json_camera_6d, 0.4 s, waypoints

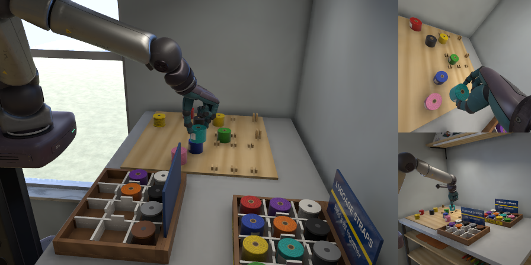R -1 -17 840, -1 91 41, 76 -26 59, 26, tips 15 19 125, 15 75 126, 6 45 65, -10 42 58, -22 41 52. Base. Camera 455, 2 -91 -41
{"arm": {"position": [-0.001, -0.017, 0.840], "rotation": [-0.645, -0.319, 0.695, 0.764, -0.256, 0.592], "gripper": 0.026, "thumb": [0.015, 0.019, 0.125], "index": [0.015, 0.075, 0.126], "middle": [0.006, 0.045, 0.065], "ring": [-0.010, 0.042, 0.058], "little": [-0.022, 0.041, 0.052]}, "base": [0.000, 0.000, 0.000]}

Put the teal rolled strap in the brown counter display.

{"arm": {"position": [-0.120, 0.021, 0.731], "rotation": [-0.646, -0.324, 0.691, 0.763, -0.253, 0.595], "gripper": 0.011, "thumb": [0.016, 0.027, 0.124], "index": [0.016, 0.066, 0.125], "middle": [0.006, 0.045, 0.065], "ring": [-0.010, 0.042, 0.057], "little": [-0.022, 0.042, 0.052]}, "base": [0.000, 0.000, 0.000]}
